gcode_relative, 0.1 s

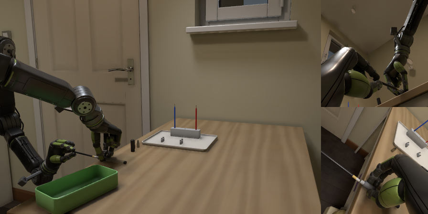R 522 109 14, -1 1 -100, 18 98 1, 6, tips 15 36 124, 24 57 124, 7 56 125, -10 43 56, -22 42 51. L 383 144 6, 97 -20 11, 11 -2 -99, 0, tips 15 -39 124, 16 -55 126, 7 -44 68, -10 -42 60, -21 -40 54. Base. Camera 929 -666 317, -27 95 -17, 96 27 -2

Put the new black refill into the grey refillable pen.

T1 G91 G1 X0.0 Y0.0 Z0.0 A0.0 B0.0 C0.0 S0.0
T2 G91 G1 X2.4 Y0.2 Z0.9 A0.0 B0.0 C0.0 S0.1
